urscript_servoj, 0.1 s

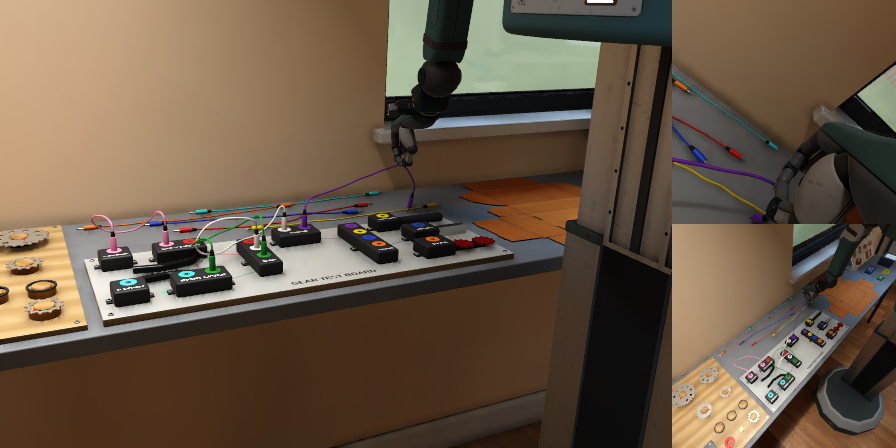R joints 95 73 95 -29 0, 23 -572 105, 0 -7 -100, -9 -99 7, 0, tips 18 39 106, 19 50 108, 7 45 63. Torso joints 897. Base. Camera 660 678 426, -35 -89 -31, -93 36 2
servoj([1.6625, 1.2731, 1.6580, -0.5032, 0.0039])
rq_move(255)
set_thumb([0.018, 0.039, 0.106])
set_index([0.019, 0.050, 0.108])
set_middle([0.007, 0.045, 0.063])
set_torso([0.897])
set_base([0.000, 0.000, 0.0000])

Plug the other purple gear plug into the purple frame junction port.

servoj([1.6604, 1.2740, 1.6686, -0.5144, 0.0022])
set_thumb([0.019, 0.044, 0.104])
set_index([0.020, 0.044, 0.104])
set_middle([0.007, 0.044, 0.063])
